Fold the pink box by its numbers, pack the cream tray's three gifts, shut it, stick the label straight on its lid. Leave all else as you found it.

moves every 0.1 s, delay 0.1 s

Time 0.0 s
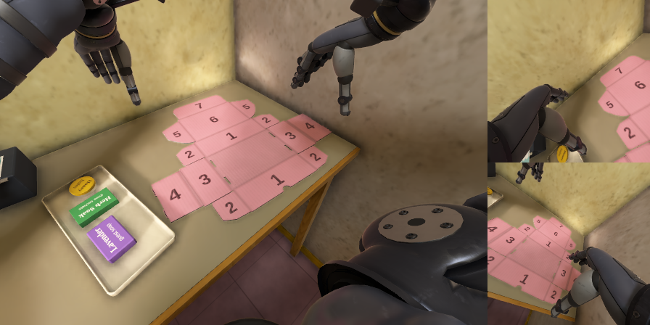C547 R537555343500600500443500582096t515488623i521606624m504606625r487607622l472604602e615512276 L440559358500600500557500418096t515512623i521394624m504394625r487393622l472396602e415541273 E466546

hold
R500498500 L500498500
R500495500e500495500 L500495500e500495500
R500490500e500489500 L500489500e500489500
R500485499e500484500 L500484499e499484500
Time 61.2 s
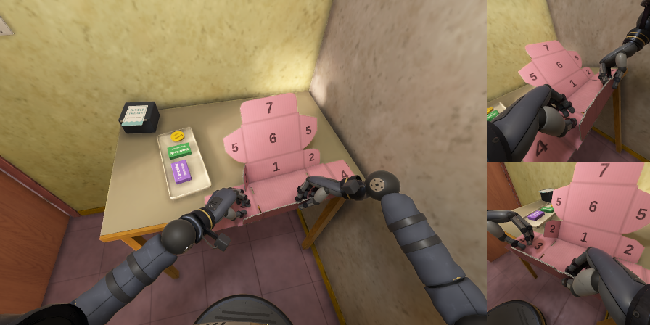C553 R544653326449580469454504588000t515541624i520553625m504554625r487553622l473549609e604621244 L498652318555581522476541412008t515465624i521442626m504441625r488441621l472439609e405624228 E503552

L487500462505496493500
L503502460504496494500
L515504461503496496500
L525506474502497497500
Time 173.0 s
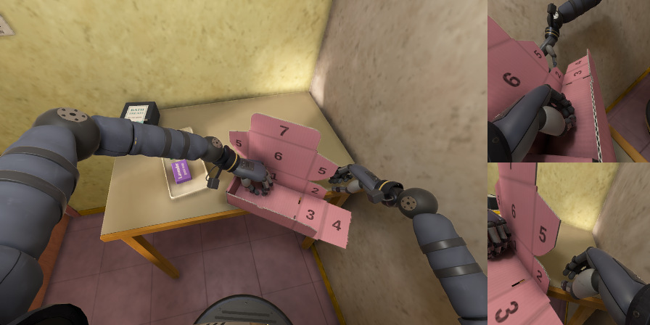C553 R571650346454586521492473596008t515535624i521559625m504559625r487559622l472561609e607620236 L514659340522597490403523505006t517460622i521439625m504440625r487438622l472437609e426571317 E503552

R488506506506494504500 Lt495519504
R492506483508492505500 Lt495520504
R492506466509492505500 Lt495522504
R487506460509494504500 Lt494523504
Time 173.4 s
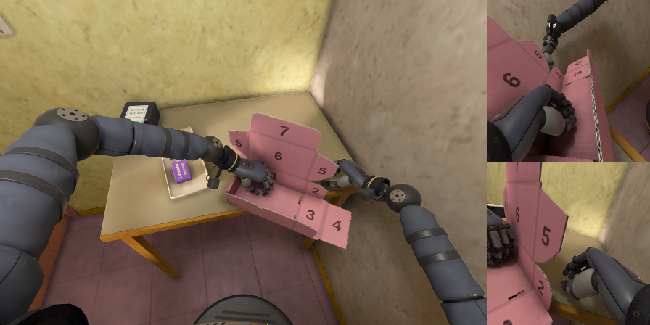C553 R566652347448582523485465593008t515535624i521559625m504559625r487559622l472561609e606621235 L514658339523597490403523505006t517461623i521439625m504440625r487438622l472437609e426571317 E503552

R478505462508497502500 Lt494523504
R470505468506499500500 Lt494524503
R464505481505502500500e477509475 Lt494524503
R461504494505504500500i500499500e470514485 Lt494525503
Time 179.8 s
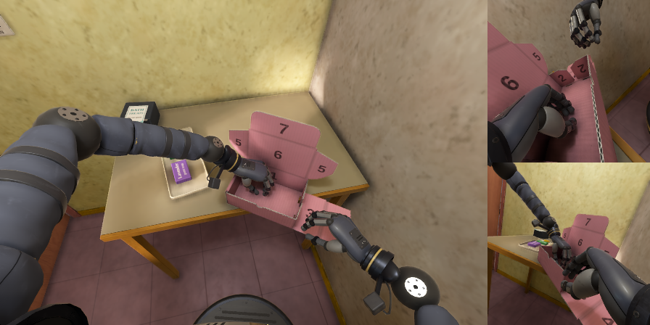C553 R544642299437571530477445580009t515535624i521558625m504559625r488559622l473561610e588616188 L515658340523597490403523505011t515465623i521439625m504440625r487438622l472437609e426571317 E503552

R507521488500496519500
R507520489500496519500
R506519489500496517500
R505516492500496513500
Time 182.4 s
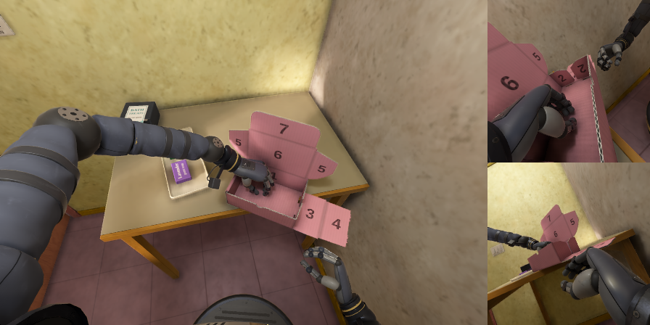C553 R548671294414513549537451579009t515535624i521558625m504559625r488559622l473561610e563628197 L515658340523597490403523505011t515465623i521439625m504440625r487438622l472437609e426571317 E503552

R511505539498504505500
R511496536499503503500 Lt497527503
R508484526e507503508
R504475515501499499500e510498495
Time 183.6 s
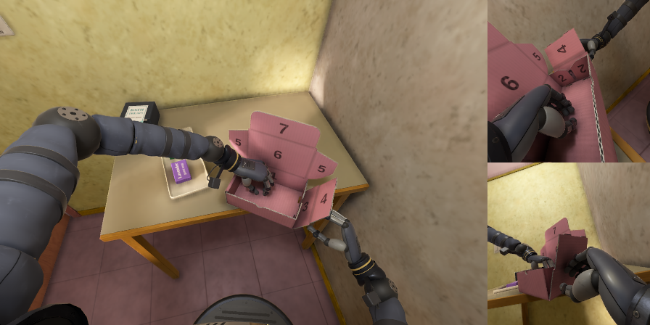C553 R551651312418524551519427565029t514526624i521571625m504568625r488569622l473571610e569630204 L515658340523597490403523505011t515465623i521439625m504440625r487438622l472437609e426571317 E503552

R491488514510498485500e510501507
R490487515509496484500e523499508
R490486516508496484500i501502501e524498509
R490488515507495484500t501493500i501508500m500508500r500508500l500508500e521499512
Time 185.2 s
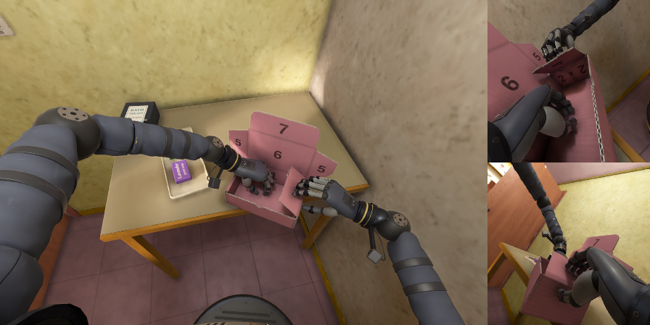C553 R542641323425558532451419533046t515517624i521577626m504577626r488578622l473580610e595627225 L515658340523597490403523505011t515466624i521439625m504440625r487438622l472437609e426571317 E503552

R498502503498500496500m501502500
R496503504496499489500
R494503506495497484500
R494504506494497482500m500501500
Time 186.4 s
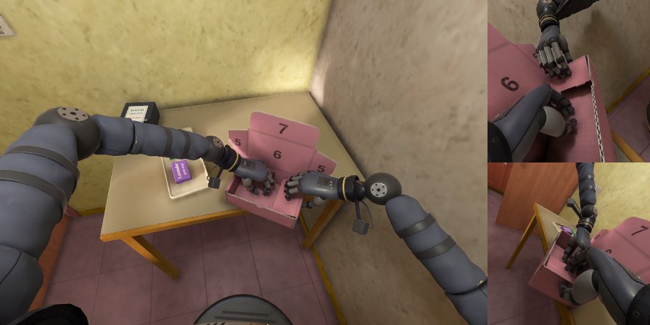C553 R540647326478597510411476539031t517526623i521571625m504573624r488573622l472574610e611615247 L515658340522597491403523505012t515466624i521439625m504440625r487438622l472437609e425571318 E503552

R496519508492499483500
R498525508492499484500 Lt498525502
R500524506494499488500t498510498i500496500m500497500r500497500l500497500
R501518503497499493500t499511498i500495500m500496500
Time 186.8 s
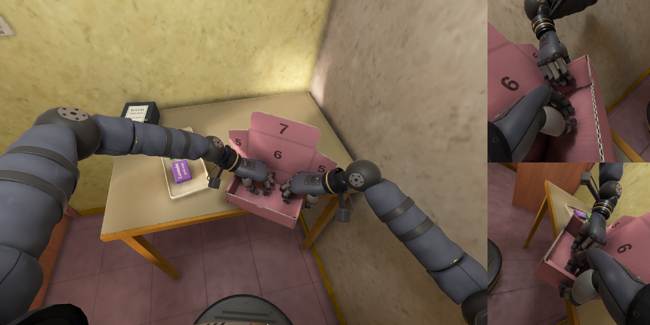C553 R541654327500600500408500539030t516526623i521569624m504574624r488571622l472573610e608615256 L515658340523597490403523505011t515465624i521439625m504440625r487438622l472437609e426571317 E503552

R501511501t499512498i500494500m500496500r500497500l500497500
R501506500t500512497i500494499m500496499r500497500l500497500
R502506500500499502500t500513497i499492498m500496499r500497500l500497500
R502506500500499503500t500514497i499490498r500496499
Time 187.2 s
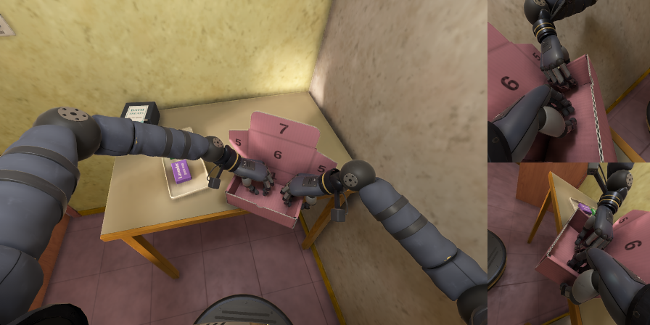C553 R542656327502600500408501539024t516530622i521568625m504569624r488568622l472569610e608615256 L515658340523597491403523505010t515465623i521439625m504440625r487438622l472437609e426571317 E503552

R503505499m500497500r500496499
R504505499500499502500t501516495i500488497m500496499r500496499l500498500
R504505499500499502500t501516495i500486497m500494499r500495499
R504505499500500502500t501516495i500485496r501495498l500498500
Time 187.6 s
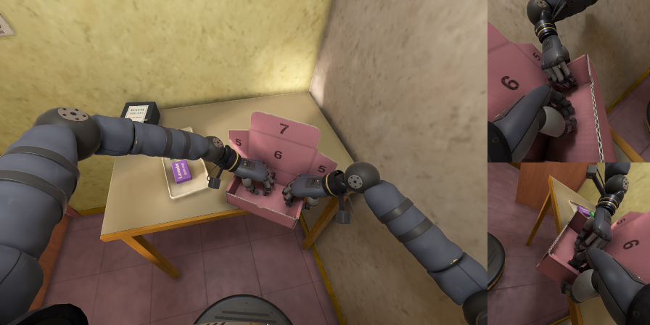C553 R543656326498600501407498538021t516533622i521568625m504569625r487568622l472567610e610615254 L515658340523597490403523505010t515465623i521439625m504440625r487438622l472437609e426571317 E503552

R504505499500500502500
R504505499t501517494i499483495m500493498r501494498 Lt497527503
R504505499500499502500
R504505499501500504500t501518493i499481494m500491497
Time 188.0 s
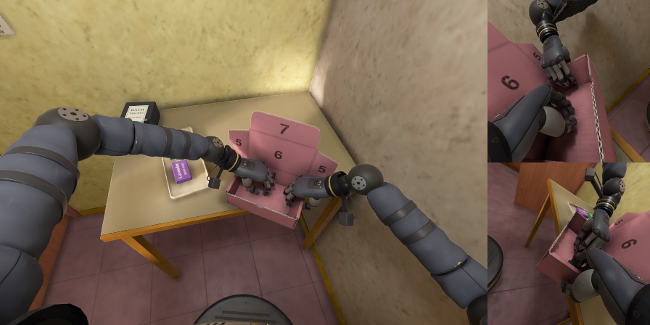C553 R543656326495600502407495537020t516534622i521568625m504569625r488568622l472566610e611614252 L515658340523597490403523505010t516464623i521439625m504440625r487438622l472437609e426571317 E503552

R504505499502500505500 Lt497528503
R504505499503500507500t501519493i500480494
R504505499503500508500t502520493i500479494m500490497r500494498l500498500
R503504500503500508500t502520493i499480494m500491497r500494498
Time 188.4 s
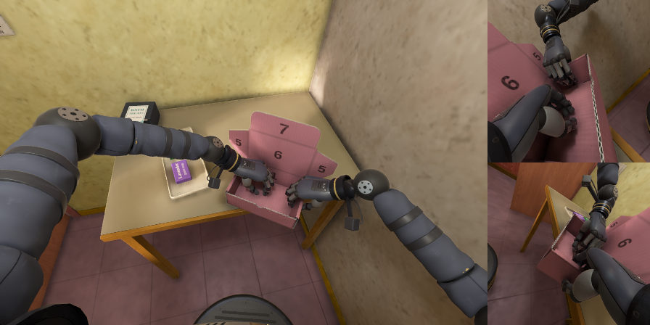C553 R544656326486599507408484537012t516538621i521564625m504565624r488565621l472565610e612615248 L515658340523597490403523505011t516465623i521439625m504440625r487438622l472437609e426571317 E503552

R501504500503500508500t502520492i499480493m501491497l500497500
R500503501503500508500t502520492i499482493m501492497r500496499l500497500
Rt502520491i499483493r500499500
R498503502499500499500m500493497l501496499
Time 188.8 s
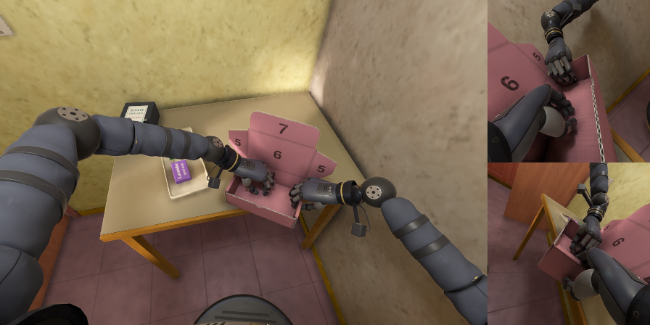C553 R544656326477597511410475536004t515541621i520559624m505560623r488561620l472563610e612615245 L515658340523597490403523505011t515466623i521439625m504440625r487438622l472437609e426571317 E503552

R498502502498500496500m500494498r500498500
R498502502497500495500
R498503502
R498503502499500499500r500497499 Lt497527503
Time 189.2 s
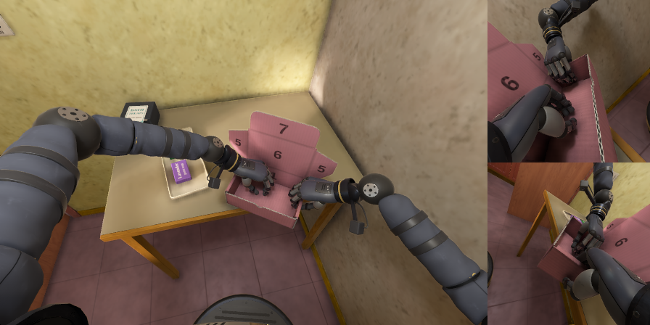C553 R544656326483598507409482537004t515541621i519559624m504560623r487561620l472562609e612614247 L515658340523597490403523505011t515465623i521439625m504440625r487438622l472437609e426571317 E503552

hold
hold
L495493500
L495472500
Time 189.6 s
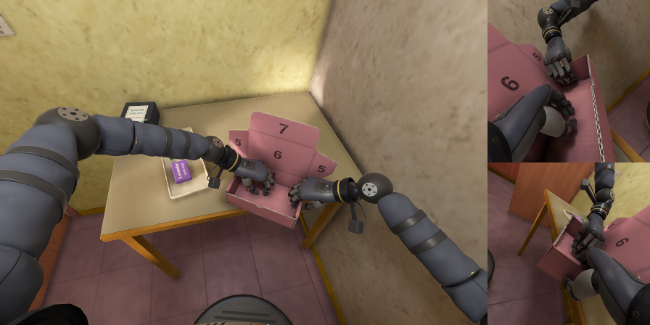C553 R544656326484598507409482536004t515541621i519559624m504560623r487560620l472561609e612614247 L514656339522597490403522506023t514477626i521439625m504440625r487438622l472437609e425569317 E503552

R498503503 L498458501500498500500t499512501
R498502504500498500500t502521491i501481492m500493497 L500456499500496500500t502489499i500496500m500496500r500496500l500496500
R496502510500493500500 L501467498499492500500t502482498
R493502519499487501500 L500481498498488500500t502485498
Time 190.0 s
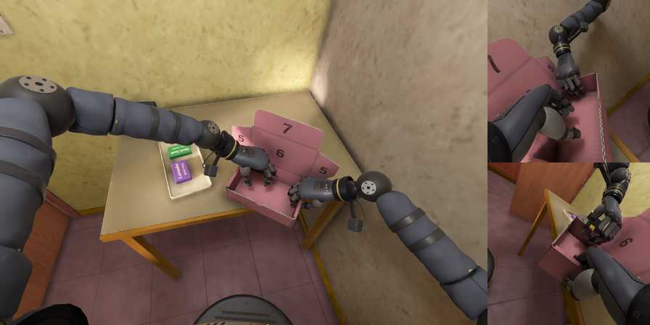C553 R544656328484599507407483533003t517541621i523559624m504559623r487559620l473560609e611615250 L514640339522597492403522499028t514479626i521436625m504437625r487435622l472434609e421554318 E503552

R491502528499483501500 L499492499498484499500t501492498
R489503531500481500500i496483493l500499500 L498497499498482499500
R489504531500481500500 L499499497498481500500
R490504531500481501500 L500499496498481500500
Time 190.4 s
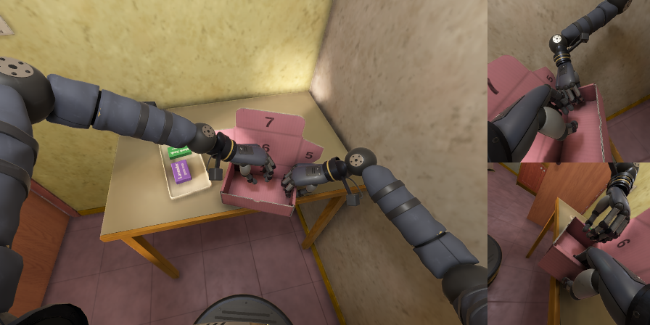C553 R540656339483599502402483508003t516541621i520560625m504559623r487559620l473559609e602614268 L514637338525597495406523473021t515471624i521435625m504436625r487434622l472433609e419548316 E503552

R490504531500480501500t500520491i500480491r501498499l500499500 L500500497498481500500
R489503531500480501500t500520491r500499500 L499500498497481500500
R489503528500483501500 L499499498497481500500
R490503523500486500500 L499499497498481500500
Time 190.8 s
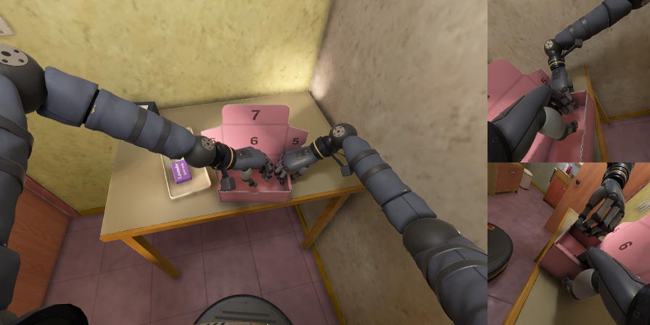C553 R536656351483598497403483483003t517541621i522560625m504559623r488559620l473558609e592609283 L513637336526597498416522450021t515471624i521435625m504436625r487434622l472433609e420545317 E503552

R494503513500491500500 L500499496498481501500
R497503505500495501500 L502499497498481500500e506502502
R498503501t499520491i498480492r501498500l500499500 L506499499498481499500e501514502
L509500500498482498500e505518503
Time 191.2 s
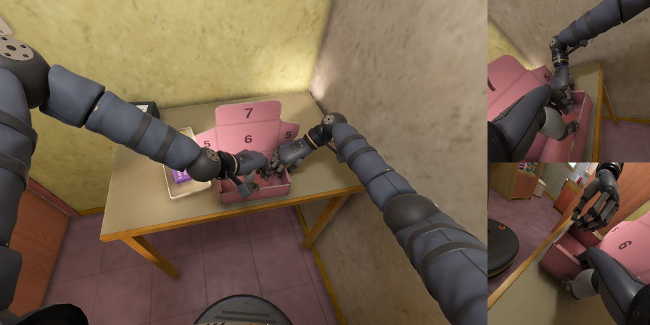C553 R534656356483598495405483472003t517541622i523560625m504559623r488558620l473558609e583603294 L514636335526596503437520425021t515471624i521435625m504436625r487434622l472433609e422545318 E503552

L513500501499482498500e513517505
Rt498520491r500497499l500499500e500501499 L517501501499481497500e518518506
L518501502499481496500e522518506
L518501502498481496500
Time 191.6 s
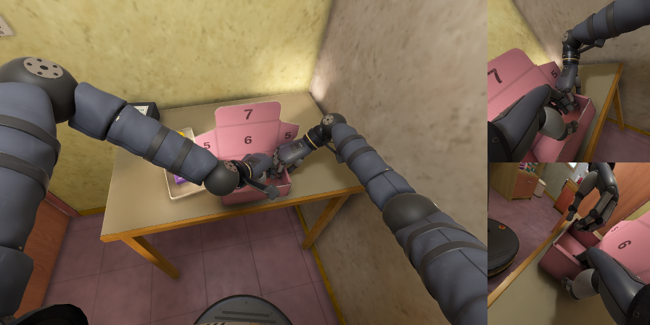C553 R534656356484599495405483473003t517541622i524559625m504559623r488558620l472558609e583603294 L521636336529595509461520410021t515471624i521435625m504436625r487434622l472433609e430552320 E503552

L518499503499482497500
L518500502499482497500e523523502
L519500502499481496500e521529500
R499504500500500501500t497520491r500497499l502499500 L518501502498481496500
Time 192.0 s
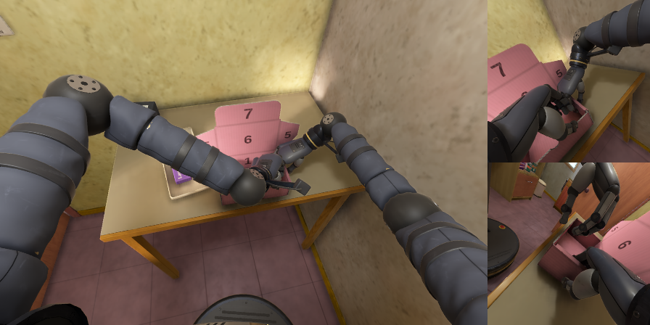C553 R534656356484599495405483472003t517541622i524559625m504559623r488558620l472558609e583603294 L529635337531594515489520403021t515471624i521435625m504436625r487434622l472433609e439562321 E503552

L516503503498483497500
L514505502499486498500
L509507502500491498500
Rt497520492i496480491m501494498r501496498l500499499 L504508502
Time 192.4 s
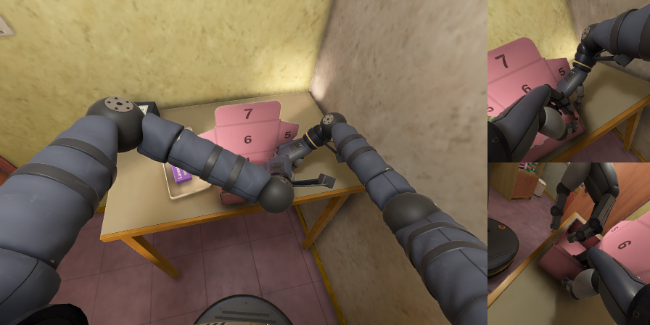C553 R534656356484599495405483472003t517541622i524559625m504559623r488557620l474558609e583603294 L534637338531593520510518402021t515471624i521435625m504436625r487434622l472433609e448569320 E503552

L501505501500499500500
hold
R499504500
hold
hold
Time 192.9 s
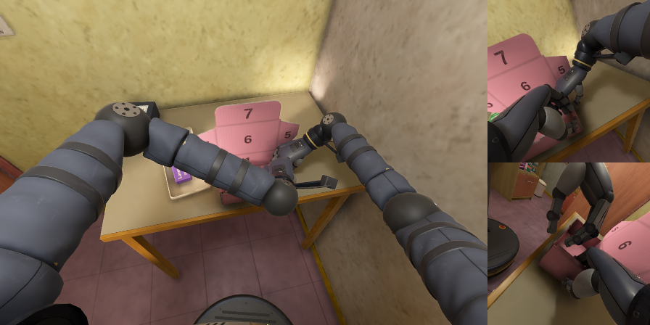C553 R534656356484599495405483472003t516541622i521559625m505559624r488557620l473558609e583603294 L535638338531593520511518402021t515471624i521435625m504436625r487434622l472433609e449570320 E503552

hold
L500501502
hold
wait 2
Rt497513494i500486494m500496498r500497498 L499505500500501500500
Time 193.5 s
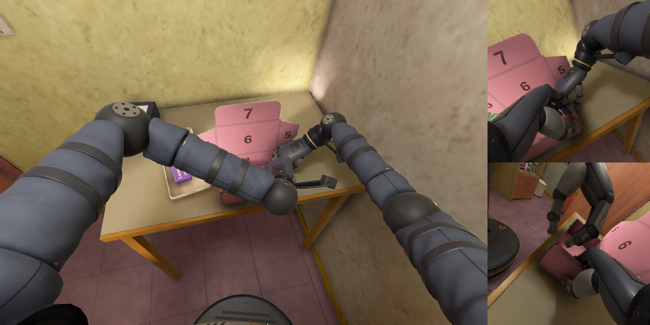C553 R535656356484599495405483472003t516541622i520559625m505559624r488557620l473558609e583603294 L535639338531593520511518402021t515471624i521435625m504436625r487434622l472433609e449570320 E503552

Rt497509497i500489496m499498499r500497499 L498510499500502500500
Rt497506498i500491497r500498499l501500500 L498512499500502500500e498502500
Rt497504499i499493498m500499500 L499511500
Rt497503499i499494498r500499499 L500513500
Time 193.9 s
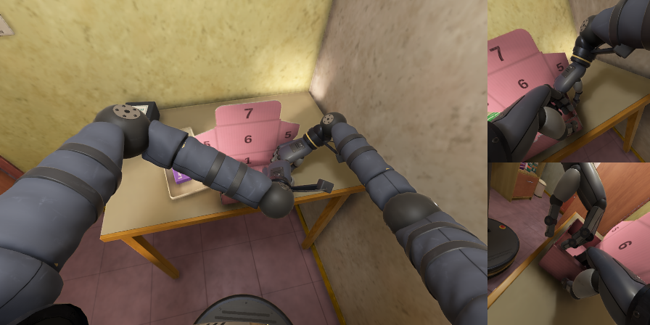C553 R535656356484599495405483472005t516540622i521560625m504559624r488558620l473558609e583603294 L535641338532593521509519402021t515471624i521436625m504436625r487434622l472433609e449571320 E503552

Rt498502499m501500500r500499500 L500517500e498516496
Rt498501500i500492498r501500500l499501500 L500518500e496519495
Ri500493498r500501500 L499519500e497516496
Rt499501500i500495498m499501500r500502501 L499518500e499512497
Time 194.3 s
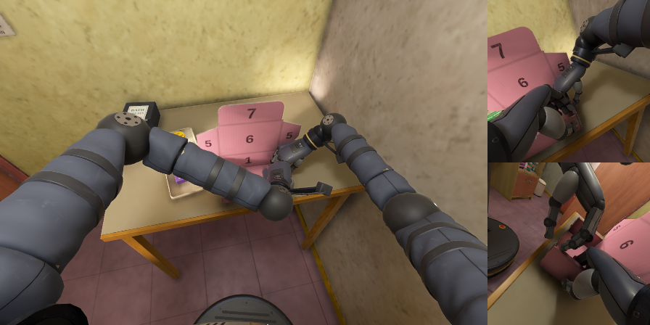C553 R535656356484599496405483472006t515538623i521559625m505559624r488558620l473559609e583603295 L535642338532592523509521403021t515471624i521436625m504436625r487434622l472433609e448576319 E503552

Ri500496498
Rt499504499i500495498m499499500
Rm500499500 Li499500502
Rt500503499i500497499
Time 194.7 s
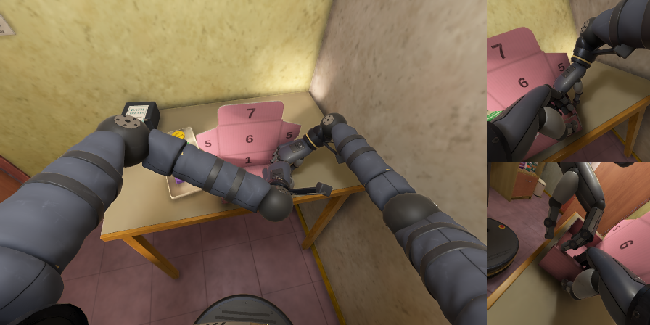C553 R535656356483599496405483473007t515537623i521559625m504559624r488560621l472559609e583603295 L535642338533592523509521403020t515471624i521436625m504436625r487434622l472433609e448576319 E503552

R500502502500501500500t500501500i500499500m500501500 L499515500i499499502
R500502502500502500500t500499500i500501500m500502500r500501500l500501500 L498510499
R500500502499503501500t500498500i500502500m500503500r500502500l500502500 L496498499495501502500
R500496501499503501500t500496500i500503500m500504500r500504500l500504500 L492486499495503503500t500504500i499495500m500495500r500496500l500496500
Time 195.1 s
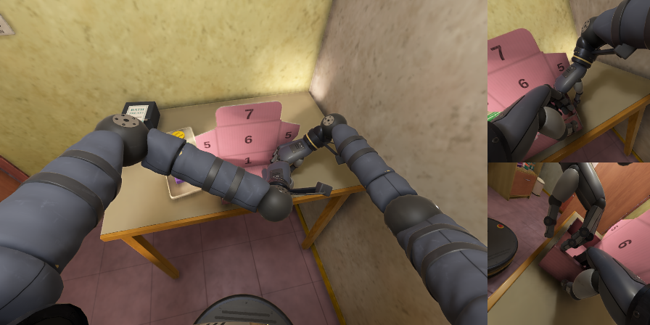C553 R534656355483598496405482475010t515536623i521560625m504561624r488561621l472560609e584604293 L533641337531593521508519402021t515471624i521434627m504436625r487434622l472433609e446575318 E503552

R500484500500503500500t500495500i500504500m500505500r500505500l500505500 L484481500495507505500t500512500i499487499m500487500r500489500l500487500e481475505
R499471498t500493501i500506500m500504501r500506500l500509500 L476485498495511508500t500520500i500481499m500485500r500483500l499480500e474469505
R500461498500502500500t500494501m500503501 L470492499494513509500t500518500i501483499m500484500l501485500
R501457499499503501500t500495501m500502501 L468497501493514510500m500488500r500488500
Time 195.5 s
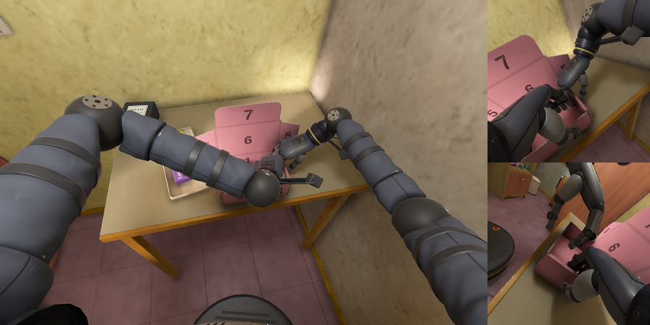C553 R534645355483598496404483479022t515529624i521566625m504566625r488567621l472569609e588603292 L524635336524597510493512401057t515489624i521416626m504419626r487419622l472413610e436565320 E503552

R503464500497507502500 L468499503493515510500t500505500l501498500
R504474500494510503500i500501500 L468499502493515511500i500499500l500498499e472474496
R505482499492513504500t500499500 L467499501493515511500e476472496
R506486500491516504500e505502496 L468499501493515510500e479472494
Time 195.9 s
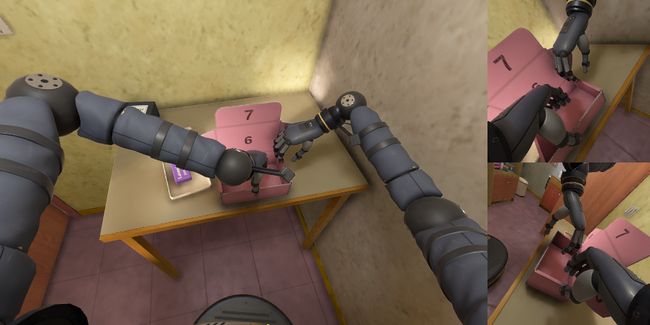C553 R535634355479598493403479491026t515526624i521567625m504567625r488568621l472570609e592602290 L511635336511599497473500404067t515494624i521412625m504412626r487412622l473412610e426557318 E503552

R507489500490517504500e510504491 L468499501493515510500
R507490500491516504500 L468499502493515511500
R506490500491516504500 L468500501493514511500
R507488501491516504500 L468499501494514510500
